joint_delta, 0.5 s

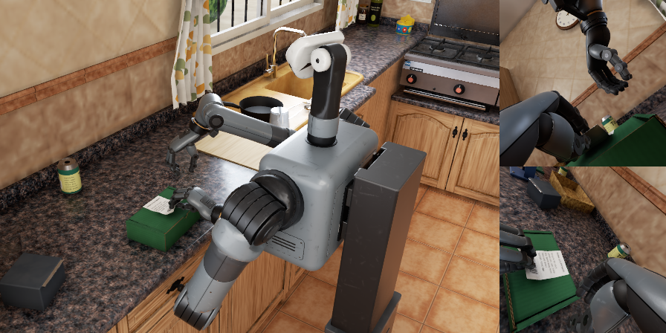R joints 29 44 -24 113 55 -80 3, 572 -159 1037, -6 -4 -100, 74 67 -8, 27, tips 17 25 123, 25 68 125, 6 68 125, -15 69 121. L joints 20 15 -72 90 -73 -82 100, 505 -54 990, 84 10 -53, -53 -7 -85, 0, tips 17 -44 122, 24 -56 124, 6 -58 124, -13 -55 120. Torso joints 747. Base. Camera -344 917 1866, 46 -73 -50, -84 -55 4

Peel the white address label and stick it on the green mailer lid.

R500500500500500500500499t500500500i500500500m500500500r500500500 L499500499502499499498500t501492497i499508497m500503499r500500500 B500500500
